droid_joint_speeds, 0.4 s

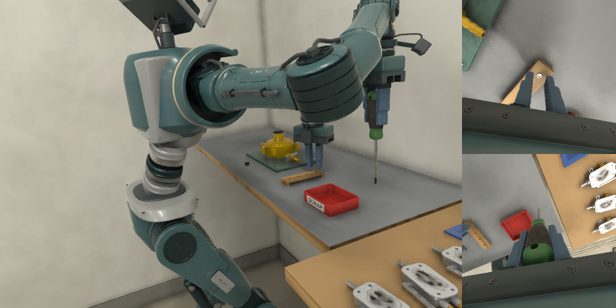R joints 109 90 -87 118 -79 111 -131, 319 -418 229, -2 -1 -100, -32 -95 2, 32. L joints 83 -11 -96 75 84 -83 106, 385 -148 44, 0 -1 -100, 33 -94 1, 20. Torso joints 399. Base. Camera -234 -866 380, 41 87 -29, 88 -45 -11

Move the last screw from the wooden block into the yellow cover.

[0.00, 0.00, 0.00, 0.00, 0.00, 0.00, 0.00, 1.00, -0.07, 0.00, -0.03, -0.04, -0.03, 0.05, -0.05, 0.82, 0.000, 0.000, 0.000, 0.000]
